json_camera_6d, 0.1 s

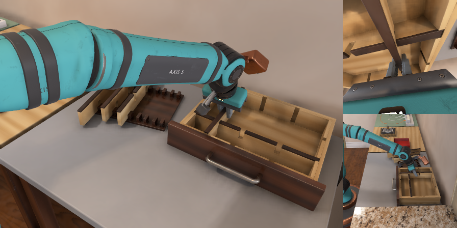R 161 -5 882, 19 49 85, -85 -35 40, 12. Camera 588, 4 -79 -62
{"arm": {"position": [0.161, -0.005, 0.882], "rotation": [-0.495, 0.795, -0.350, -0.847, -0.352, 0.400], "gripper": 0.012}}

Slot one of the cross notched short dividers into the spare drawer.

{"arm": {"position": [0.161, 0.001, 0.887], "rotation": [-0.496, 0.795, -0.350, -0.847, -0.352, 0.399], "gripper": 0.000}}
